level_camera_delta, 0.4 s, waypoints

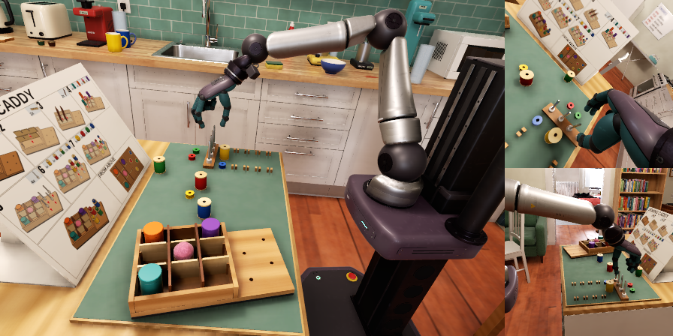R -84 348 808, 0 100 -1, -97 0 -24, 44, tips 15 17 124, 24 76 125, 7 76 125, -10 40 66, -21 39 59. Base. Camera 1310, 5 52 85, 100 -10 0

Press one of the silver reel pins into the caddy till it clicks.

R503503536500500500501t500500500i500500500m500500500l500500500 B500500500
